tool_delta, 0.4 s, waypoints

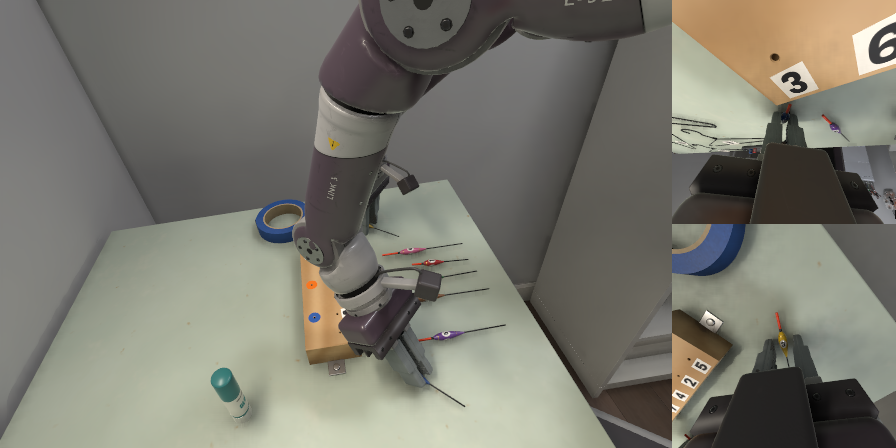R 7 483 580, -6 100 4, 52 0 85, 27. L 54 477 261, 43 85 -32, 61 -1 79, 10. Camera 496, -7 64 77, 99 11 0

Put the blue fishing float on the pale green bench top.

R500500500500500499482 L500500500500500500520
